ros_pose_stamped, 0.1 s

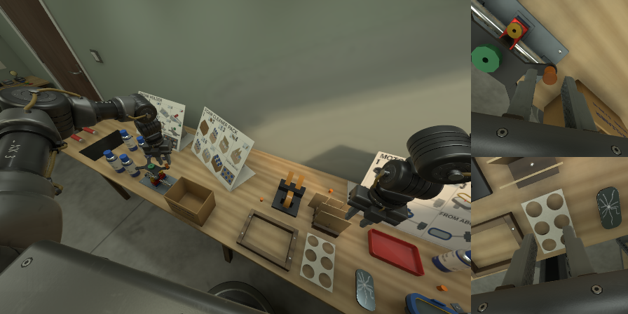R 419 -290 241, 0 0 -100, -34 -94 0, 31. L 548 474 164, 0 0 -100, 30 -96 0, 29. Base. Camera 129 20 726, 68 17 -71, 24 -97 0
right_pose: {position: {x: 0.4192, y: -0.2904, z: 0.2415}, orientation: {x: 0.985, y: -0.172, z: 0.002, w: 0.002}}
right_gripper: {position: 0.0307}
left_pose: {position: {x: 0.5484, y: 0.4744, z: 0.1640}, orientation: {x: -0.989, y: -0.149, z: 0.000, w: 0.001}}
left_gripper: {position: 0.0290}
base: {forward: 0.0000, left: 0.0000, turn_left: 0.000}

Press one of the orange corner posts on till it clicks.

right_pose: {position: {x: 0.4190, y: -0.2911, z: 0.2412}, orientation: {x: 0.985, y: -0.172, z: 0.002, w: 0.002}}
left_pose: {position: {x: 0.5488, y: 0.4735, z: 0.1546}, orientation: {x: -0.989, y: -0.149, z: 0.000, w: 0.002}}
